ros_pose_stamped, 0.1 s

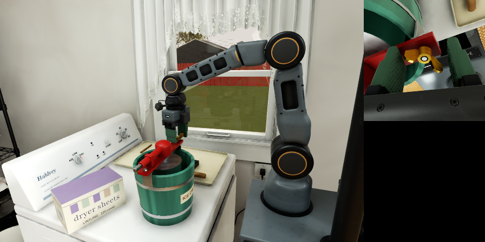R 452 20 228, 0 1 -100, -25 -97 -1, 54. Base. Camera 138 698 525, 38 -87 -31, -92 -39 -4
pose: {position: {x: 0.4521, y: 0.0201, z: 0.2280}, orientation: {x: -0.992, y: 0.124, z: 0.001, w: 0.003}}
gripper: {position: 0.0540}
base: {forward: 0.0000, left: 0.0000, turn_left: 0.000}

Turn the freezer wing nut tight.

pose: {position: {x: 0.4526, y: 0.0199, z: 0.2281}, orientation: {x: -0.965, y: 0.264, z: -0.001, w: 0.001}}
gripper: {position: 0.0162}
